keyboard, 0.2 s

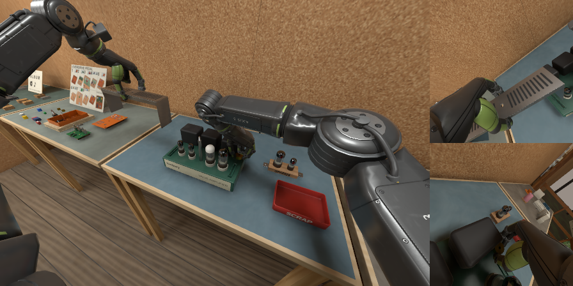R 88 348 393, -2 100 1, 100 2 2, 21, tips 16 31 124, 24 67 125, 6 65 125, -10 40 59, -21 39 54. L -289 163 511, 0 100 0, -41 0 -91, 51, tips 15 -13 125, 24 -79 126, 7 -80 125, -10 -43 56, -22 -41 51. Camera 446, 0 60 80, 100 0 0

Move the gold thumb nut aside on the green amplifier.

R> r30 x15 thumb 0 1 0 ring 1 1 -2 little 0 1 -1 L> x15
